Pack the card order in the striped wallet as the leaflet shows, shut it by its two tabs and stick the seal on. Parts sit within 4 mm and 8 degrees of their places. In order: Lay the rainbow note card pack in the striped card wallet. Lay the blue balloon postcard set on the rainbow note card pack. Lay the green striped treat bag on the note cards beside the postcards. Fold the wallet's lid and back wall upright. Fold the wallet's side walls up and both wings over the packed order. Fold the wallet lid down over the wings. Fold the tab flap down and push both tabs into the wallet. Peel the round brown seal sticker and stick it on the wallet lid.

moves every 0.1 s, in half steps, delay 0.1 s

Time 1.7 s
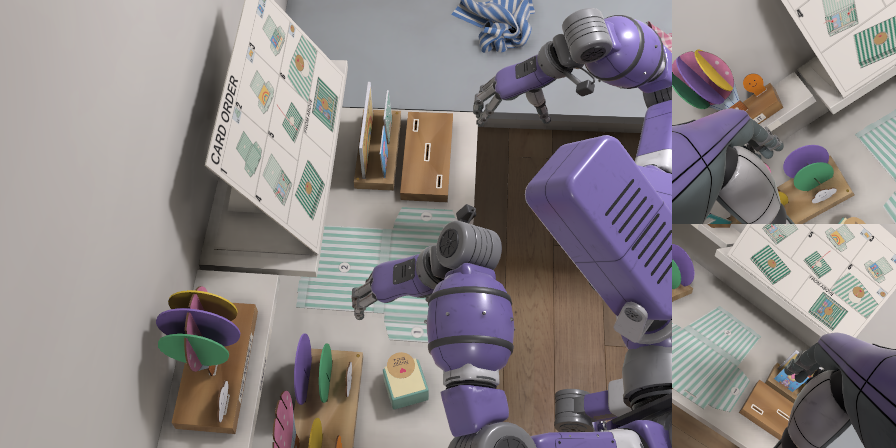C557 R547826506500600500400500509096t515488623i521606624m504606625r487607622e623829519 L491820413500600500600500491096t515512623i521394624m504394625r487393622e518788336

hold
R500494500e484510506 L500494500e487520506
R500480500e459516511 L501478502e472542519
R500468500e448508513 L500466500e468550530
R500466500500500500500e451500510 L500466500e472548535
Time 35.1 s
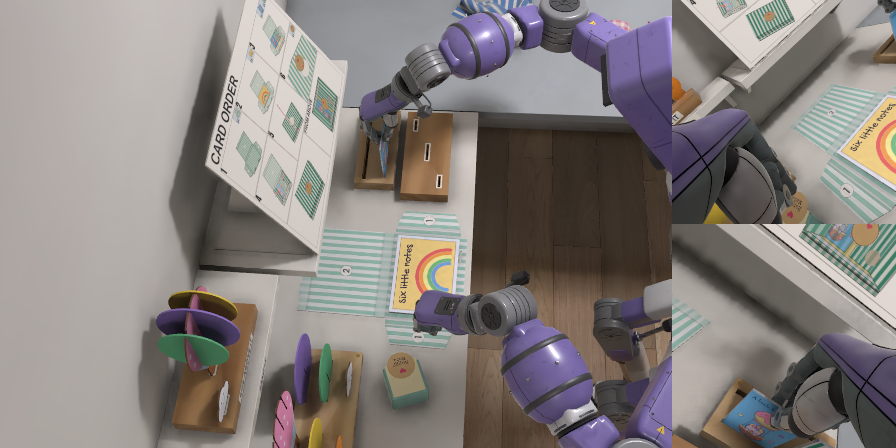C557 R486868534506600499401506513000t515542625i523555625m506554626r490540561e576824563 L506856418492600504589509454000t521456580i518452624m506457574r490460566e569822340

R490482421t501516494r500501497e466486472
R492496400501500496500e455490459
R497502396499502492500
R510508398498502484500m500492496r500501498
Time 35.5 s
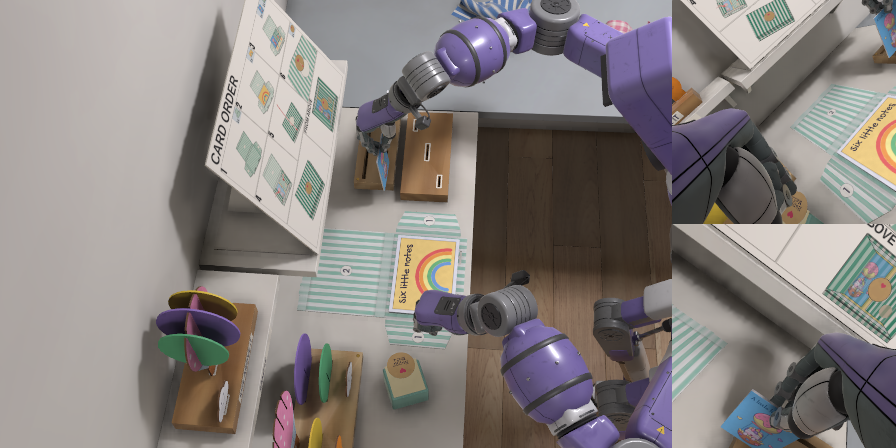C557 R485862516508600499401508513000t515541625i523555625m506554626r490541557e566820554 L507857418492600504589509455000t521456580i518452624m506457574r490460566e569823340

R520512401497502478500
R524516402497500476500
R526520398495500474500
R528520400495502472500e459500430
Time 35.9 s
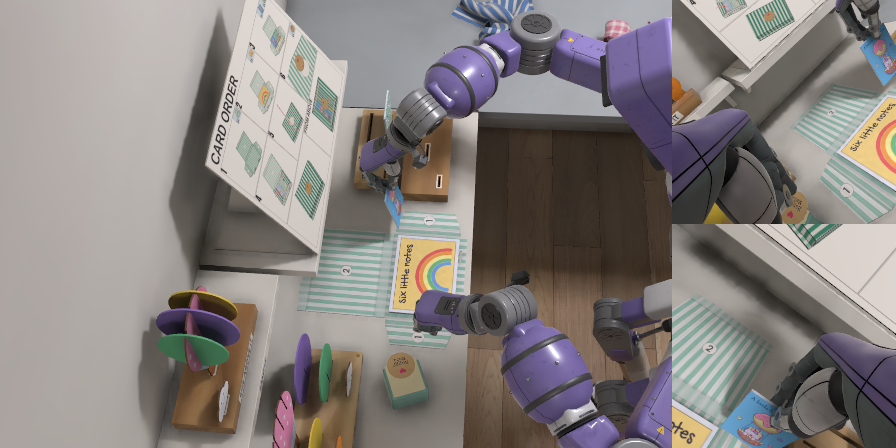C557 R489865497521598497403521513000t515541625i523555625m506554626r490542556e559821545 L507856418492600504589509454000t521456580i518452624m506457574r490460566e569823340

R528520398497502472500e465500428
R528518400497502474500e464504420
R526520404497502474500e470508419
R525518410495502476500e477510424
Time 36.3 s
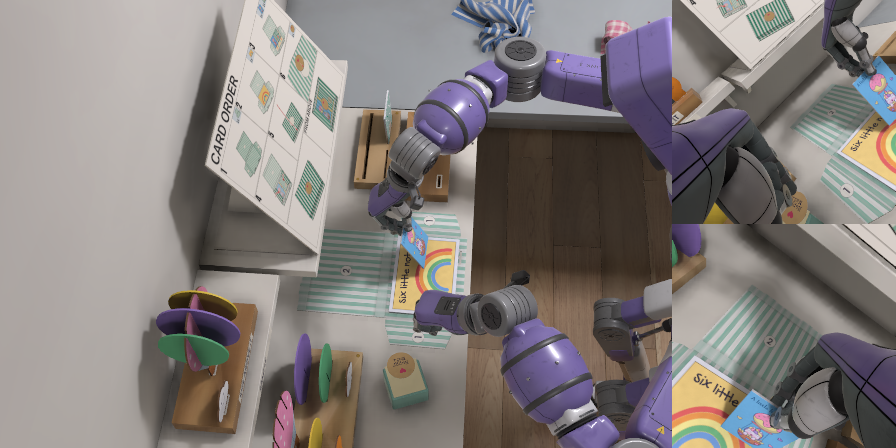C557 R496869475540591494410540514000t515541625i523555625m506554626r490542556e551821529 L506856418492600504589509454000t521456580i518452624m506457574r490460566e569823340

R524518418495502478500e481510428
R517512441498500484500
R510506465499500492500
R504504483
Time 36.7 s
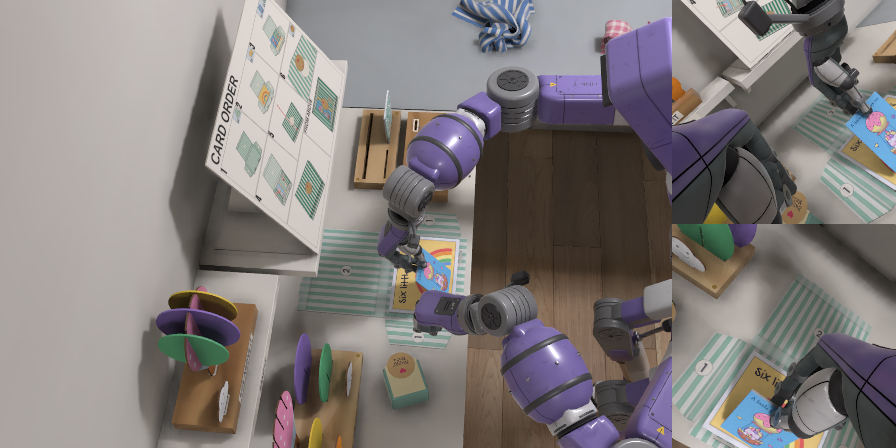C557 R501872458554584492417555514000t515541625i523555625m506554626r490542556e547823514 L506856418492600504589509454000t521456580i518452624m506457574r490460566e569823340

hold
R498500500500500498500
hold
hold
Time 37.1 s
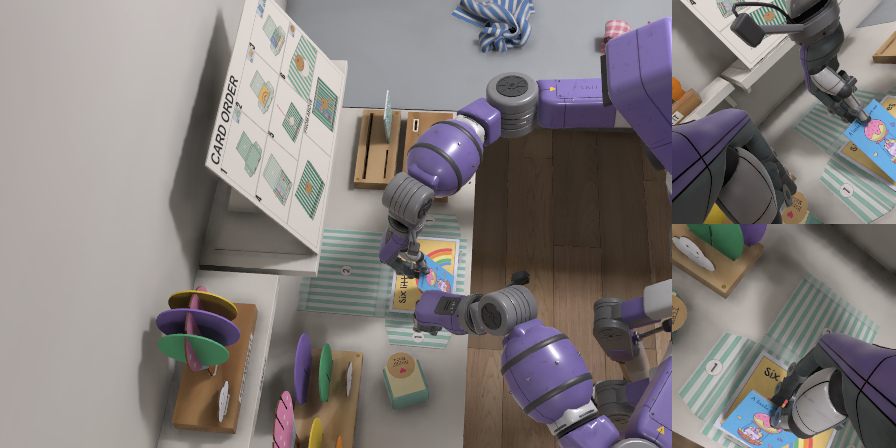C557 R501872456555583491418556514000t515541625i523555625m506554626r490542556e547824512 L507856418492600504589509454000t521456580i518452624m506457574r490460566e569823340

R500504502497498504500
R500508502495498507500
R500514502495498505500t500516494r500501500
R500514500496498502500
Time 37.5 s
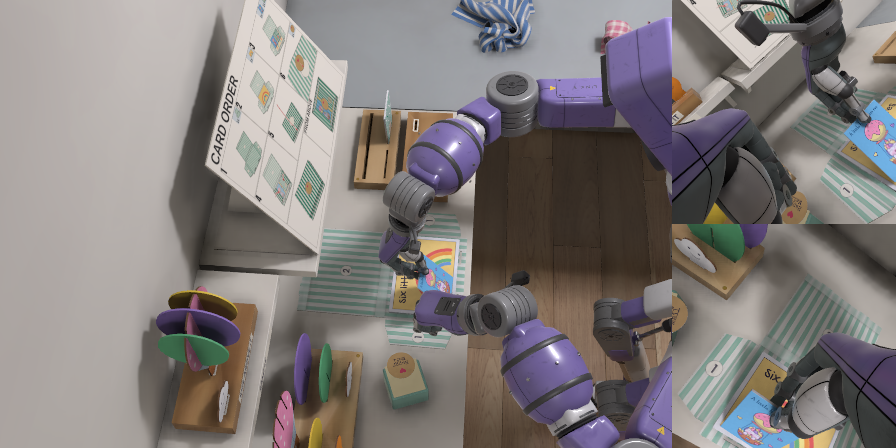C557 R501873456554584490417555512000t515541625i523555625m506554626r490542556e547824514 L507856418492600504589509454000t521456580i518452624m506457574r490460566e569823340

R500510500
hold
hold
hold
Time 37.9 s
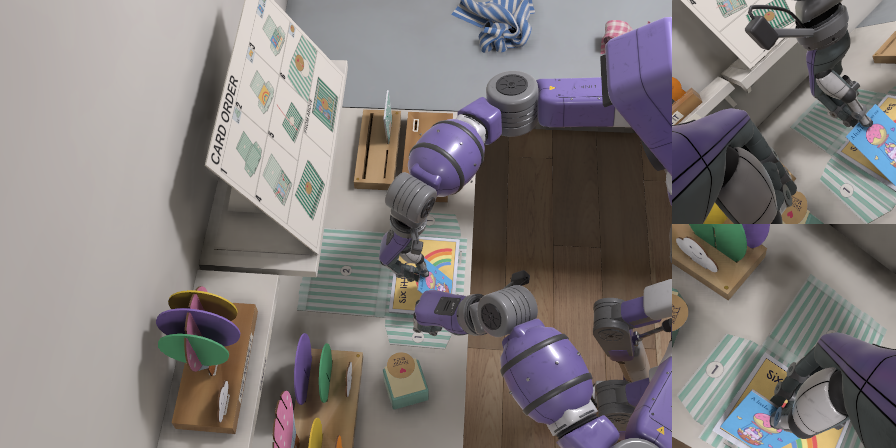C557 R501875456553584489416554510000t515541625i523555625m506554626r490543556e547826515 L507856418492600504589509454000t521456580i518452624m506457574r490460566e569823340

R496504500t500508497i500496499m500496498
R492506501t501500500i500499500m500499500
R490510501t500499500i500501500m500501500
R488512501t500499500i499502500m500502500
R488516501t499499500i500503500m500503500
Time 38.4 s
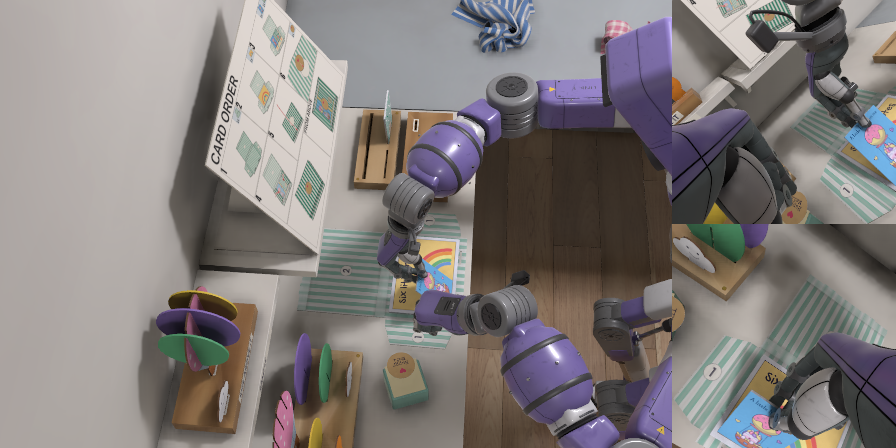C557 R500876456553584489416554510001t516540625i524555626m506555626r490543556e547826514 L506856418492600504589509454000t521456580i518452624m506457574r490460566e569823340

R488518501t500498500i500503500m500503500
R490518501t500491500i500508500m500507500r500498504
R490520503t500486500i500513500m500512500r500499505
R490524503t500485500i500513500m500512500r500499505
